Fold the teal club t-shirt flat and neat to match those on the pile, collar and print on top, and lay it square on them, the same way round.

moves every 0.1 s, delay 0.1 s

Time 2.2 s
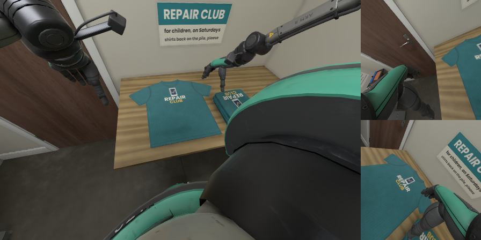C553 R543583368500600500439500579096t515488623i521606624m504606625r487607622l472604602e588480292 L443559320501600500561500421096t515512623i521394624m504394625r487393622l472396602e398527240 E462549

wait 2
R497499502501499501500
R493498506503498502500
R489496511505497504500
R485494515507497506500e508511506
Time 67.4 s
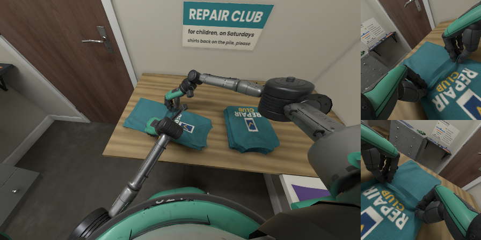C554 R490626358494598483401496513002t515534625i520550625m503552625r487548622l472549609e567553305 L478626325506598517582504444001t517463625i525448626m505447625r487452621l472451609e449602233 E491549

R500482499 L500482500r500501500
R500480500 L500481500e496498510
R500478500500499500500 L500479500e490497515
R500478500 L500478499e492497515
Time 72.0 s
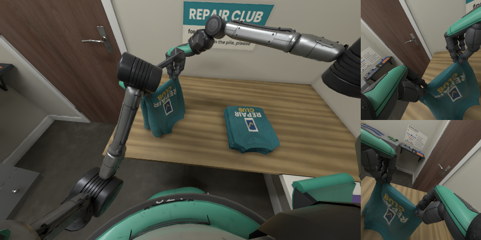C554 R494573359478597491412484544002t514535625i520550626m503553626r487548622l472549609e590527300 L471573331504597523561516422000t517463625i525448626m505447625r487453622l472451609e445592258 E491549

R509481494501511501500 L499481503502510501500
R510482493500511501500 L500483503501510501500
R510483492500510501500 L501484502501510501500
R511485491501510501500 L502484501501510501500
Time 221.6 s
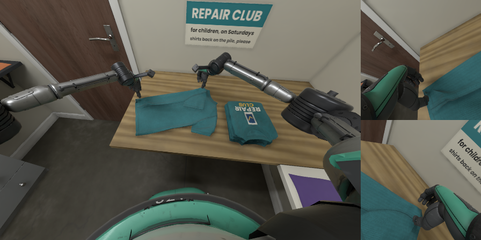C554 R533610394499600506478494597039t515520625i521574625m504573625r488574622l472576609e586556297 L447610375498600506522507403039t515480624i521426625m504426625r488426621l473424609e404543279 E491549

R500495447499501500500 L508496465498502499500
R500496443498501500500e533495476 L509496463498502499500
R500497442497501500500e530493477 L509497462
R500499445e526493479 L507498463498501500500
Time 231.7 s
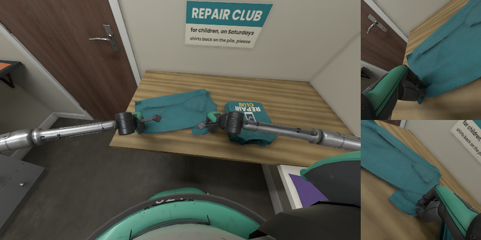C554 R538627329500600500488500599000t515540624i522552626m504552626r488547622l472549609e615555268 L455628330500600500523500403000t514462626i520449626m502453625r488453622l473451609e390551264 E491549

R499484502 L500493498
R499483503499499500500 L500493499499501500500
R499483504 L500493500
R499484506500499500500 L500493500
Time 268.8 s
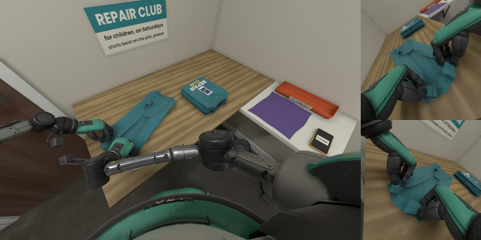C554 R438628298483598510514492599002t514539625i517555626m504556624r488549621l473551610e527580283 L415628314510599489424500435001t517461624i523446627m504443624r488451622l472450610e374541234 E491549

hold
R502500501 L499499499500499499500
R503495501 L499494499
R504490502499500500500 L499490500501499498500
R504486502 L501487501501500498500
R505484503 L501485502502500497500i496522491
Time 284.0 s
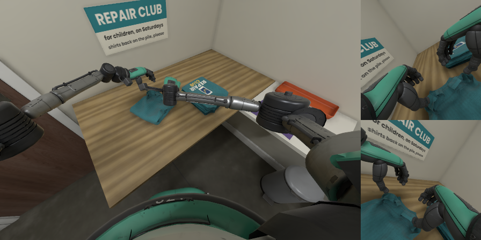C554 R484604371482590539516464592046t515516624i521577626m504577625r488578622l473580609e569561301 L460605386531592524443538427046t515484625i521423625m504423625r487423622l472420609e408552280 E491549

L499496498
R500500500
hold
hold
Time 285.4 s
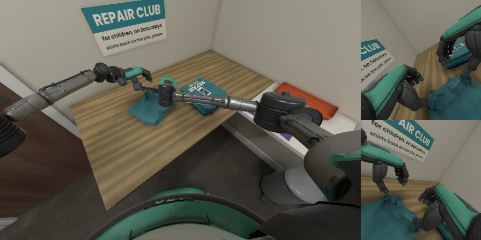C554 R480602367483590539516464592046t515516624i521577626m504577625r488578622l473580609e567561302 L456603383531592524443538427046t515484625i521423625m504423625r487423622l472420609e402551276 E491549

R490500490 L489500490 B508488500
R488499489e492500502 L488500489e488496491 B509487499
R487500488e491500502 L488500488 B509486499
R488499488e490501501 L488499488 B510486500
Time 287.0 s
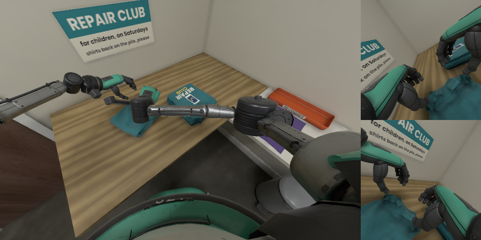C554 R462602350482590539516464592046t515516624i521577626m504577625r488578622l473580609e552565301 L438602366531592524443538427046t515484625i521423625m504423625r487423622l472420609e385549259 E491549

R496499495 L497499496 B504496500
L498500497 B502497500
R498500499
L499500499
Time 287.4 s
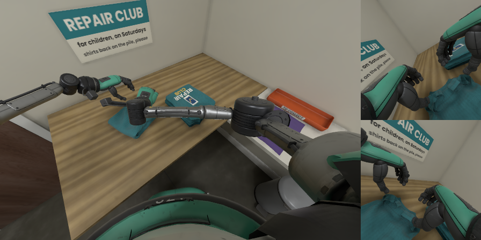C554 R460602349482590539516464592046t515516624i521577626m504577625r488578622l473580609e550565301 L436602364531592524443538427046t515484625i521423625m504423625r487423622l472420609e384549258 E491549

hold
hold
hold
R500502502501501499500t500498500i500503500m500502500r500502500l500502500 L501502500501500499500t500502500i500498500m500498500r500498500l500498500
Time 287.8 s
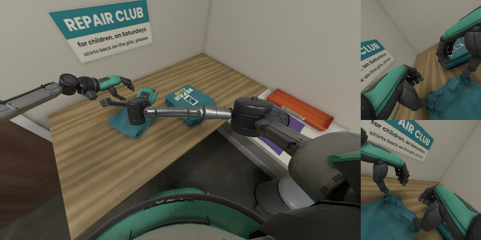C554 R460602349482590539515464592046t515516624i521577626m504577625r488578622l473580609e550565301 L436602364531592524443538427046t515484625i521423625m504423625r487423622l472420609e385549258 E491549

R499505503503501498500t500492500i500508500m500508500r500508500l500508500 L501505500502500498500t500507500i500492500m500492500r500492500l500494500
R499508504505502497500t500488500i500512500m500512500r500512500l500508500 L501508500503501497500t500512500i500488500m500488500r500488500l500489499
R498510504505502497500 L501509500504501496500
R498511505506502497500t500495500 L502510500505501495500
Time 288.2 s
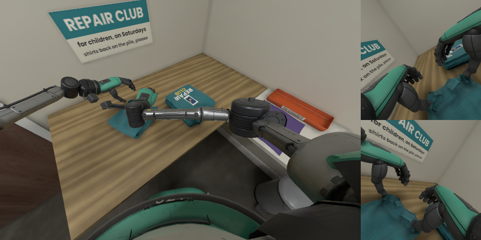C554 R460604350486589543516459590065t515507624i521587626m504587625r488587622l473588609e549566300 L437604364534590526443542429064t515492625i521413625m504413625r487413622l472411609e385551257 E491549

R498512504507502496500l500501500 L501512500505501495500
R499514503507503496500 L501513500505501495500
R499514501507503496500l500502499 L500514500505500495500
R499514500l500502499 L500513499
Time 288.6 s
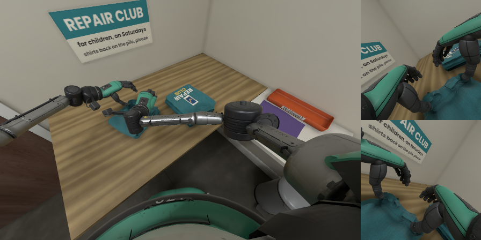C554 R460610352492585551517450585070t515504624i521589626m504589625r488590622l473590609e544567299 L437609364540586531446550433070t515496625i521411625m504411625r487410622l472409608e387558255 E491549

R499513499 L499513499
R500511499l500499500 L499511499
R499510498 L500511498
R499509498 L500509498
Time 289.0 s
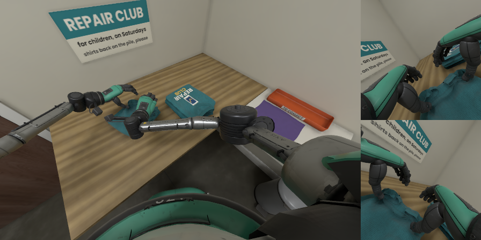C554 R459614352494584554517448584070t515504624i521589626m504590625r488590622l473590608e542570297 L437614364542584533447552433071t515496625i521411625m504411625r487410622l472409608e389563254 E491549

R499507498e497500499 L499507499
hold
R500501500
hold
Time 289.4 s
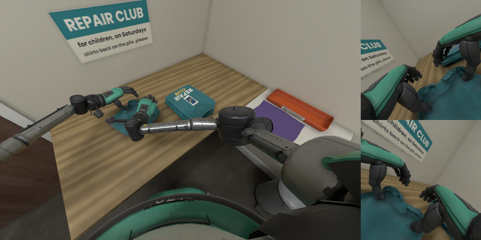C554 R459617352494584554517448584070t515504624i521589626m504590625r488590622l473589609e541570296 L437617364542584533447552433071t515496625i521411625m504411625r487410622l472409608e390565254 E491549

hold
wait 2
R500502500500499500500 L500502499500502499500
R500505500501498501500 L501505499500503499500
R500506500501497501500 L501506500500504499500
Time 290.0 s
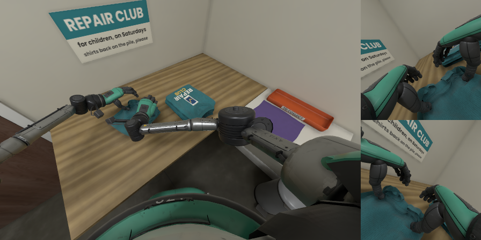C554 R459617352493584554516448584070t515504624i521589626m504590625r488590622l473589609e541570296 L437617364543584533447553434071t515496625i521411625m504411625r487410622l472409608e390565255 E491549

R500505501501496501500 L501505501500504499500
R501503502 L501502501
R503502503 L503501502
R503500505 L504500505
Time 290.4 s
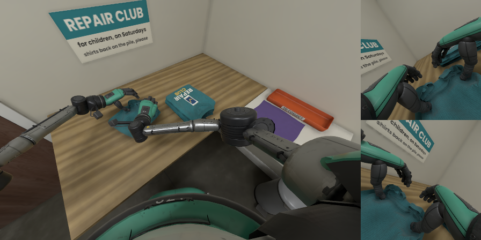C554 R459620352490583554513447584070t515504624i521589626m504590625r488590622l473589609e543571296 L437620364545584530444553436071t515496625i521411625m504411625r487410622l472409608e393567256 E491549

R505500507 L505501508
R507500510 L507500511
R508500512 L507500512
R508499513 L508499513
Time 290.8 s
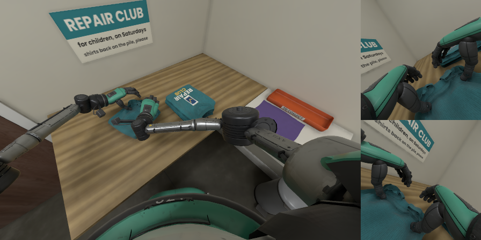C554 R461620355490583554513447584070t515504624i521589626m504590625r488590622l473589609e544571297 L439620366545584530445553436071t515496625i521411625m504411625r487410622l472409608e395567259 E491549

R508499513 L508500513
R508500512 L508500512
R508500512 L507500512
R508500512e505495504 L507499512
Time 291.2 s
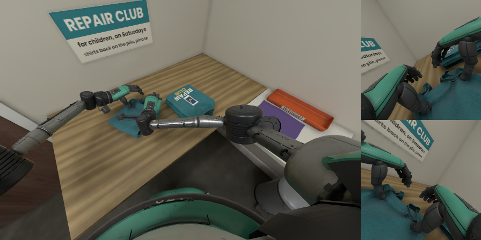C554 R464620360490584554513447584070t515504624i521589626m504590625r488590622l473589609e546570297 L443620371545584530444553436071t515496625i521411625m504411625r487410622l472409608e400567264 E491549

R508500513 L508500513
R508500513 L507500513
R508500513 L508499513
R509499513 L508499513
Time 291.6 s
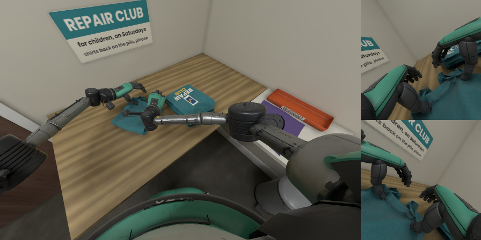C554 R467620365490583554513447584071t515504624i521589626m504590625r488590622l473589609e548568299 L446620376545584530444553436071t515496625i521411625m504411625r487410622l472409608e405567269 E491549

R509499514 L509498514
R509498514 L509498514
R508498513 L509497514
R508496511 L507496512
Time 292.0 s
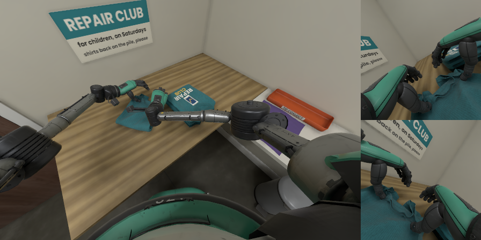C554 R470620370490584554513447584071t515504624i521589626m504590625r488590622l473589609e550567299 L449620382545584530444553436071t515496625i521411625m504411625r487410622l472409608e412566275 E491549

R506494509 L506494509
R505489507 L504490507
R503486505 L503487505
R502485503e505491505 L502485504
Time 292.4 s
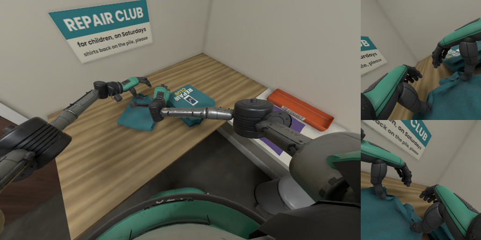C554 R473617374490584554513447584070t515504624i521589626m504590625r488590622l473589609e552566300 L452617386545584530444553436071t515496625i521411625m504411625r487410622l472409608e417564279 E491549

R501486501 L501486501
R500487499 L499487499
R499489497 L499489497
R497489496 L498490496
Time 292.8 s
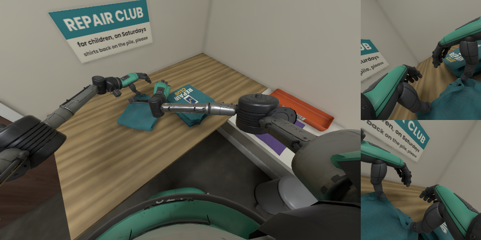C554 R474612375490583554513447584070t515504624i521589626m504590625r488590622l473589609e554563302 L452612387545584530444553436071t515496625i521411625m504411625r487410622l472409608e414562278 E491549

R497490496 L498490495
R496490495 L497491494
R496491494 L497492493
R496492493 L496493493
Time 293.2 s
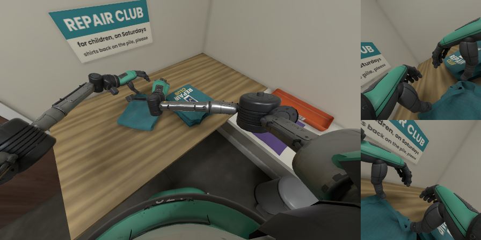C554 R472608373490584554513447584070t515504624i521589626m504590625r488590622l473589609e554562302 L451608385545584530444553436071t515496625i521411625m504411625r487410622l472409608e409562276 E491549

R496493493 L495493492
R496494492 L496493492
R496494493 L496494492
R495495493 L496495493
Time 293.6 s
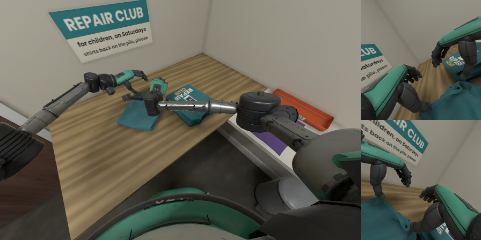C554 R471605371490583554513447584070t515504624i521589626m504590625r488590622l473589609e554562302 L449605382545584530444553436071t515496625i521411625m504411625r487410622l472409608e404561273 E491549

R496496494 L496496494
hold
hold
R500499500
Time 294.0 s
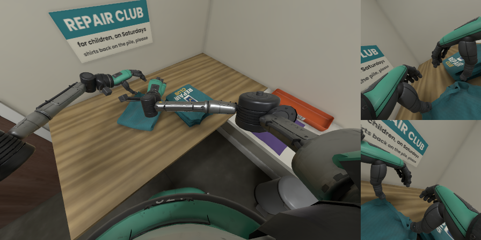C554 R469604368490583554513447584070t515504624i521589626m504590625r488590622l473589609e553562302 L448604380545584531444553436071t515496625i521411625m504411625r487410622l472409608e401561270 E491549

hold
hold
R500501500498499500500t500506500i500495500m500494500r500495500l500493501 L499500500498499501500t500496500i500507500m500506500r500506500l500509501
R500502501495497500500t500512500i500490500m500489500r500489500 L498501500496498503500t500490500i500512500m500511500r500511500
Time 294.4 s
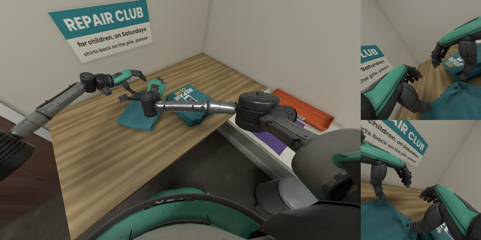C554 R469603368490584554513447584070t515504624i521589626m504590625r488590622l473589609e553562302 L448604380545584530444553436071t515496625i521411625m504411625r487410622l472409608e401561270 E491549

R501502503493496500500i500489500m500489500r500489500l500494500e506494503 L497502501494498504500t500489500i500507500m500511500r500511500l500507501
R501502504492496501500i500497500m500499500r500495500 L497503501493497505500t500491500i500505500m500505500r500505500l500504500
R501503504491495501500t500499500i500499500m500499500r500499500 L496504502492496506500t500497500i500503500m500502500r500502500e498485506
R501504505490494500500t500501500i500498500m500499500r500499500l500498500 L496505502491496506500t500502500i500501500e499483507
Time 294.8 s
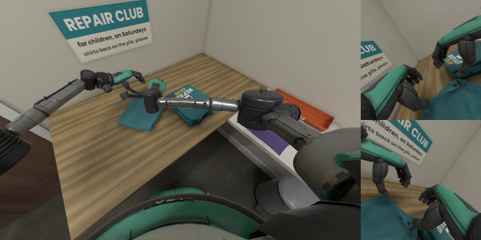C554 R469605369488588546510454588049t515515624i521579626m504579625r488579622l473581609e555560303 L447605380540588525444546431050t515486625i521420625m504422625r487421622l472419609e401558272 E491549

R501505505489494500500t501512499i500492499m500495500 L495505502491496506500t500495499i500503500m500503500
R501505506488494500500t500501500i500498500m500499500 L495506501490495507500t500498500i500501500m500501500
R501505506487493501500t500499500m500499500 L495505502490495508500t500495499i500503500m500501500
R500505505487493501500 L495505502490495507500t500501500i500499500m500499500
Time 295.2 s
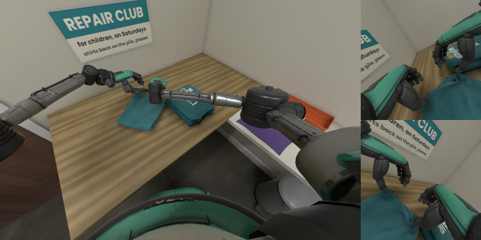C554 R469607370484594532502468595040t516521624i521575625m504577625r488579622l473580609e557559304 L444607381531594516445532423044t515482624i521423625m504424625r487422622l472420609e401552275 E491549

R501505505488493501500 L496505502490495507500i500499500
R500504505489494500500 L495505502490495507500
R500504505490495500500 L496504502492496506500
R499504504491495500500 L496504502493497505500
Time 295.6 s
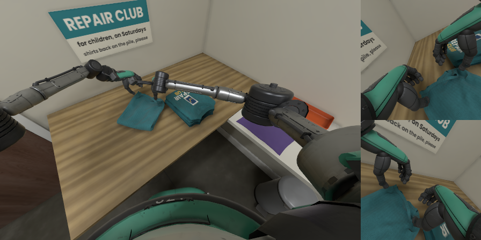C554 R470609372481597514494485599045t515517624i521577626m504577625r488579622l473580609e557557304 L442609381521598505448515416045t515483624i521423625m504423625r487422622l472420609e404547279 E491549

R501503503493496500500 L497503501494497505500
R500501502495496501500e498494502 L497501501495498504500
R500501501497498501500 L499501500497499502500
hold
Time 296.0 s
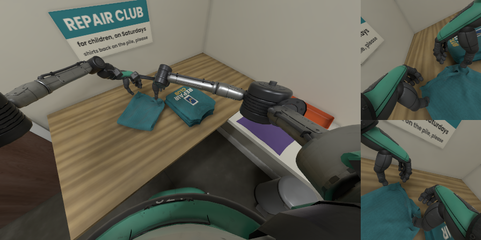C554 R469611373480598502488495599046t515517624i521577626m504577625r488579622l473580609e556556305 L440611381514599497451504413045t515483624i521423625m504423625r487422622l472420609e408545282 E491549

hold
hold
hold
L501502500
L502506499
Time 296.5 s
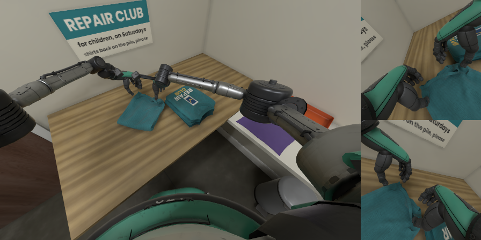C554 R469611373480598501487496599046t515517624i521577626m504577625r488579622l473580609e556555305 L440611382514599496451503413045t515483624i521423625m504423625r487422622l472420609e409545282 E491549

L503510498
L503512498
L502513499500501501500
L502515499
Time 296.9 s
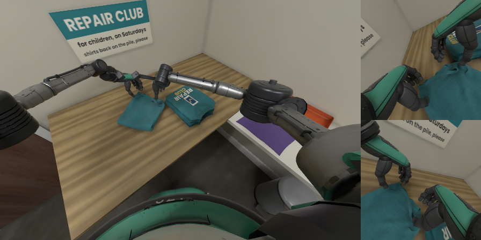C554 R469611373480598501487496599046t515517624i521577626m504577625r488579622l473580609e556555305 L441615381514599496451503413045t515483624i521423625m504423625r487422622l472420609e409547282 E491549

L501516499
L502516499
L501510499
hold
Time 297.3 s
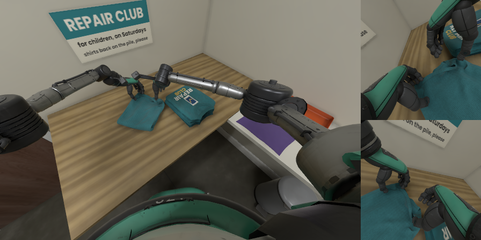C554 R469611373480598501487496599046t515517624i521577626m504577625r488579622l473580609e556555305 L442621381513599496450503413045t515483624i521423625m504423625r487422622l472420609e412550283 E491549

L499499500
hold
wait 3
L500501500
L501506500
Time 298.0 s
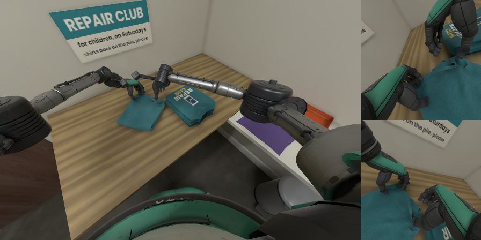C554 R469611373480598501487496599046t515517624i521577626m504577625r488579622l473580609e556555305 L442622381513599496450503413045t515483624i521423625m504423625r487422622l472420609e413551283 E491549

L501512500500501500500
L501515500
L500515500
L501510500
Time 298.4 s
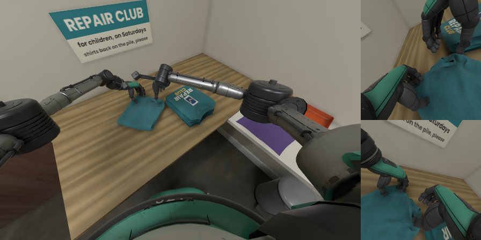C554 R469611373480598501487496599046t515517624i521577626m504577625r488579622l473580609e556555305 L442627381513599495450503414045t515483624i521423625m504423625r487422622l472420609e416553284 E491549

L501506499
hold
hold
hold
hold
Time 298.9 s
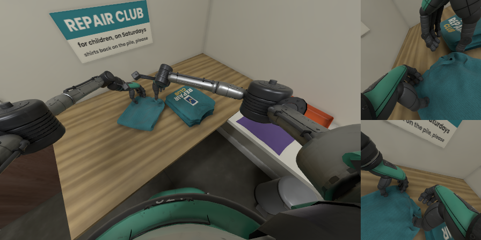C554 R469611373480598501487496599046t515517624i521577626m504577625r488579622l473580609e556555306 L442628381513599495450503414046t515483624i521423625m504423625r487422622l472420609e418554284 E491549

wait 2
Lt500501501
hold
Lm501499501
L500505499
hold
Lt501501500
Lt501498500i500501500m500502500r500502500l500503500
Lt500495500i500505500m499506500r500505500l500506500
